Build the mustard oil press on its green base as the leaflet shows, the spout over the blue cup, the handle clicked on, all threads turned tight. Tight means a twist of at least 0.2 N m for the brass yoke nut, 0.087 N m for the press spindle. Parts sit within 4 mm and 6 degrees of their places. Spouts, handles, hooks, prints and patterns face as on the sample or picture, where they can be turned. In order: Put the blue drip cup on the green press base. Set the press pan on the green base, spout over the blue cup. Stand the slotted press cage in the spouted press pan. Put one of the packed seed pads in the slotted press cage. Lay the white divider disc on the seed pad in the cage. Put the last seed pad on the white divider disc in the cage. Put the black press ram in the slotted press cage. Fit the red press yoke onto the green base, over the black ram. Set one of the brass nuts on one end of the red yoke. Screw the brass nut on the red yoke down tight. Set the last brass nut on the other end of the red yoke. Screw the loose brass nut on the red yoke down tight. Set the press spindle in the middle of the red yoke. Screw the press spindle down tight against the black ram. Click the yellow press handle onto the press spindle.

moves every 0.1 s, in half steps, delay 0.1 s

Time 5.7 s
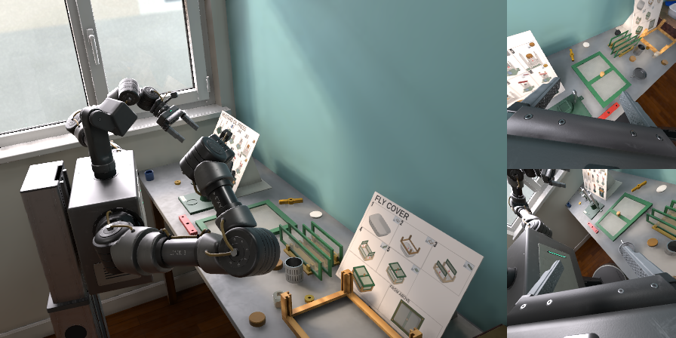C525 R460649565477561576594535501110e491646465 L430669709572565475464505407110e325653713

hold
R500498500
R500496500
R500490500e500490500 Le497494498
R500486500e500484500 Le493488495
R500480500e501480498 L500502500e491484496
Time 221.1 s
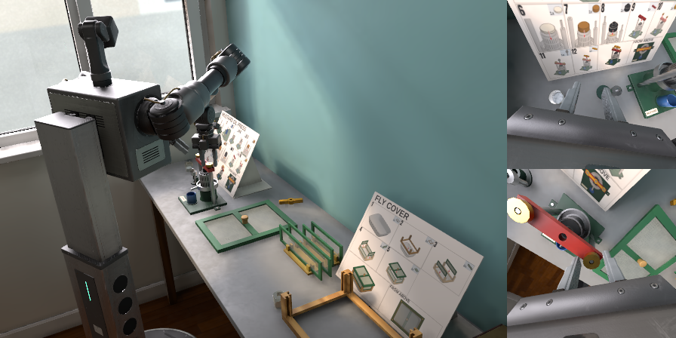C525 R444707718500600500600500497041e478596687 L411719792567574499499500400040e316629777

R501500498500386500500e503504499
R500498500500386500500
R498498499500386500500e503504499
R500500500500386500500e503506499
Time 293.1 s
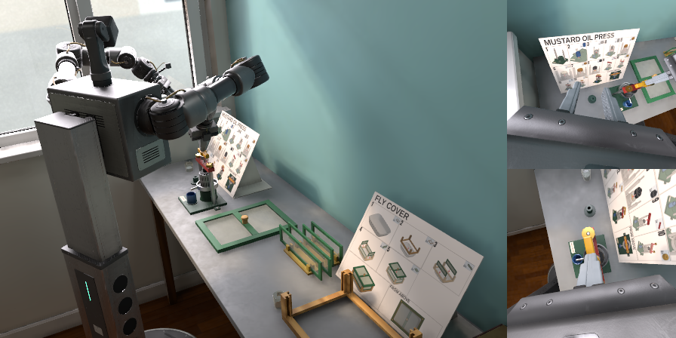C525 R436695733482591537590500543000e495605677 L410659792567574499498500400040e305596772

R500506500
R500512500
R500516500
R500522500
R500526500
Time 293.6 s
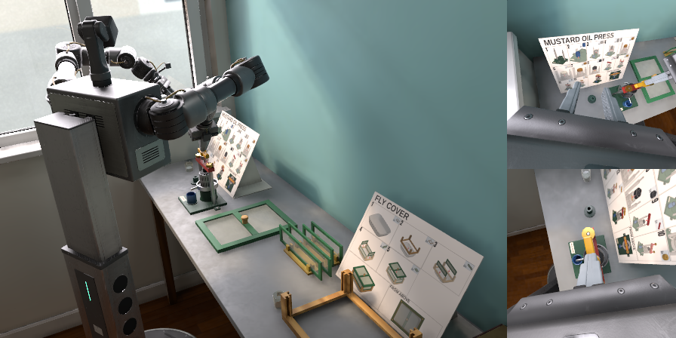C525 R436695733482591538590500543000e495605677 L410659792567574499498500400040e305596772

R500530500
R501536498
R501538498
hold
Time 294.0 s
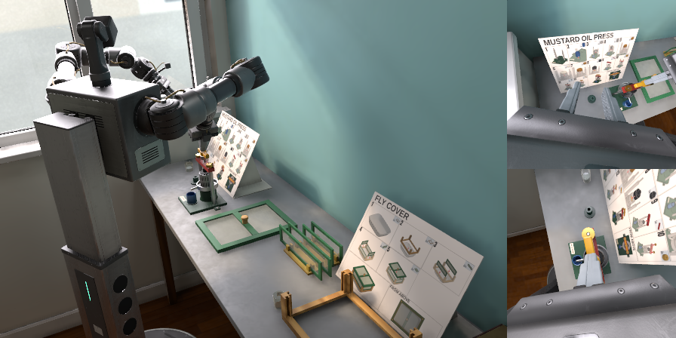C525 R436695733482590539590499543000e496606676 L410659792567574499498500400040e305596772

R501502503497500501500
hold
L502502504
hold
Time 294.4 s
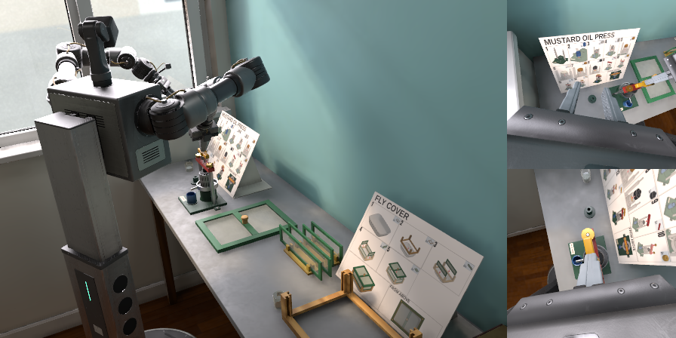C525 R436695734482591538590500543000e495605676 L411659793567574498498500400040e305596772

hold
hold
R499496494498498499500
R499492494
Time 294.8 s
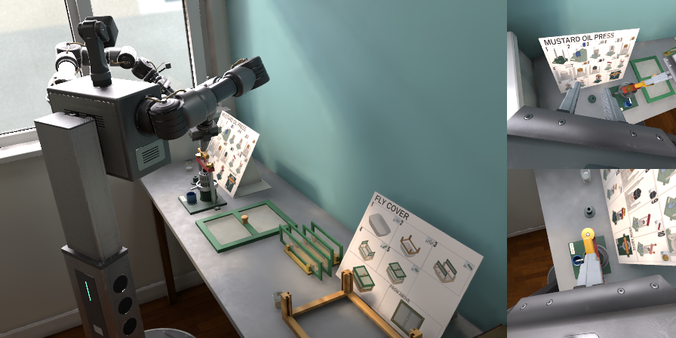C525 R436695733482591537590500543000e495605677 L410659792567574499498500400040e305596772

hold
hold
hold
hold
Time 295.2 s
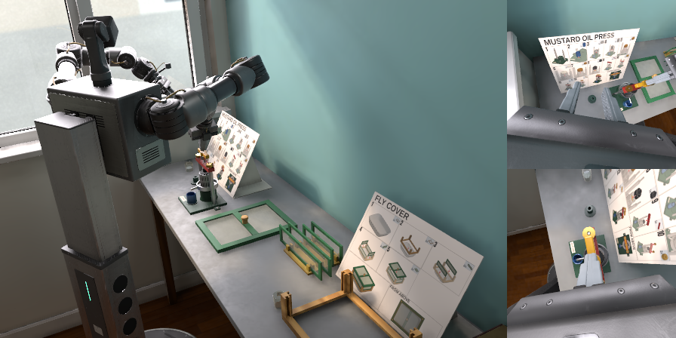C525 R436694733482591537590500544000e495604677 L410659792567574499498500400040e305596772

R503482492
R509462484500500500540
R524446473500500500540
R542442464500500500540
R564444454500500500540
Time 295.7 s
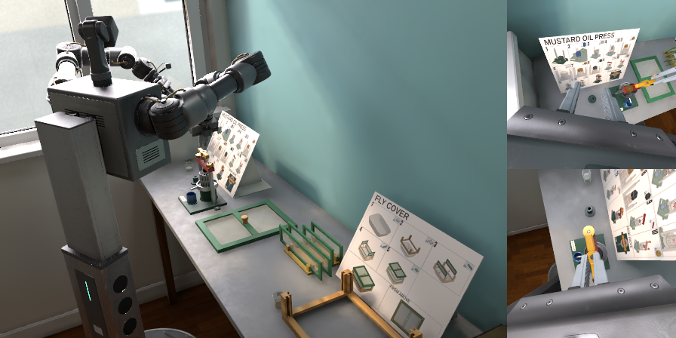C525 R439687729482591537590500544024e500597670 L410659793567574499498500400040e305596772

R577450451500500500540e554460418
R570462459500500500535
R553472469
R533482481
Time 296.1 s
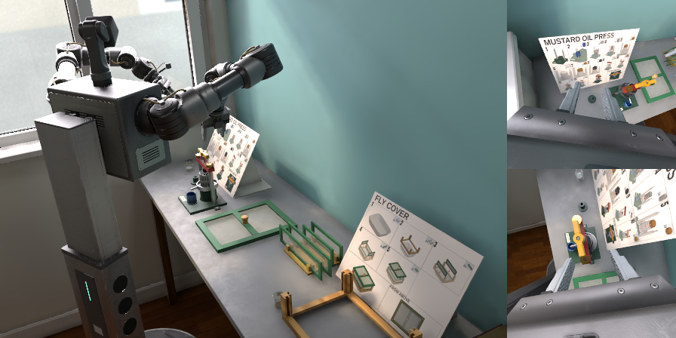C525 R453677721482591538590499543080e509591656 L411659792567574499498500400040e305596772

R518490491
R508496496
hold
hold
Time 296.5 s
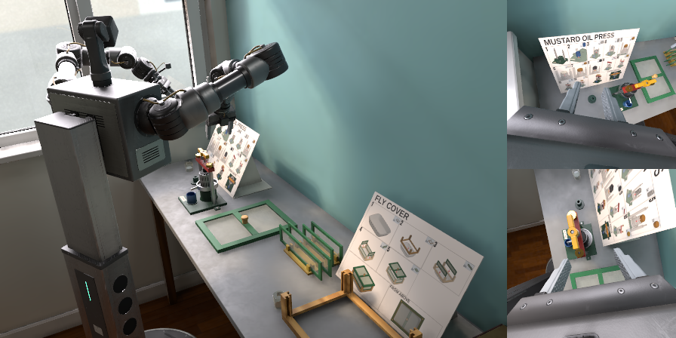C525 R456675719482591537590500544080e511591653 L410659792567574499498500400040e305596772

hold
hold
hold
hold
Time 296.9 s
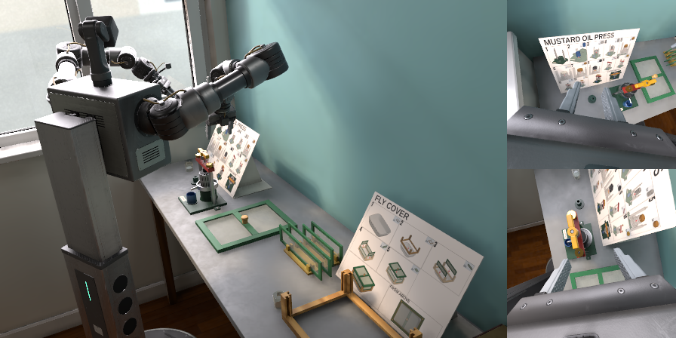C525 R457675719482591537590500544080e511591653 L410659792567574499498500400040e305596772

hold
hold
hold
hold
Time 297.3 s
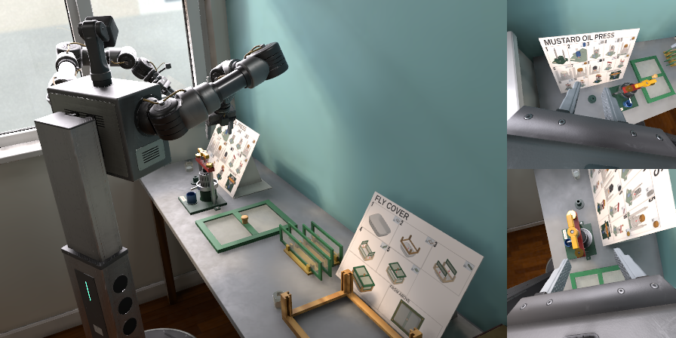C525 R457675719482591537590500544080e511591653 L410659792567574499498500400040e305596772

done
